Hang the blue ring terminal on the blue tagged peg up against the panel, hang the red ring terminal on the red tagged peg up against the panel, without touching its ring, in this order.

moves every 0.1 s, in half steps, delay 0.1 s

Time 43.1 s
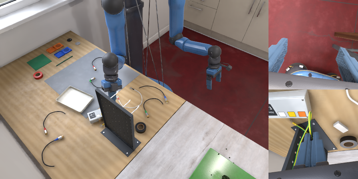C549 R463710405495587451590525536003e472710494 L625746466517595474426495433094e569709544

R414486490496528501500
R414492490498526501500
R414498490502526499500
R415502487503526498500
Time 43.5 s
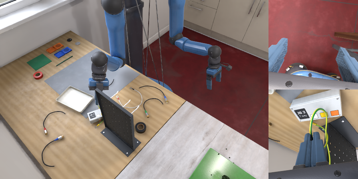C549 R444707403486586451595525516003e469709488 L625746466517595474426495433094e569709544

R415504485502528496500
R419510480501530494500
R425516471502530492500
R436522458502530489500
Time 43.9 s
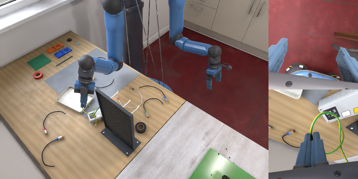C549 R426709399480588457598521496003e464708479 L625746466517595474426495433094e569709544

R448528448503530486500
R464534440501532483500
R479538432499532481500
R490544432501534480500
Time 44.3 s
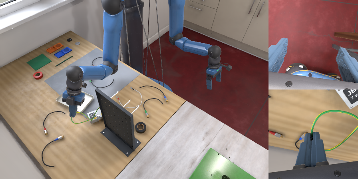C549 R416716387481591463596509473003e457704467 L624746466517595474426495433094e569709544

R498550436502538482500
R503554450504542485500
R507554467507542488500
R507544478507538493500
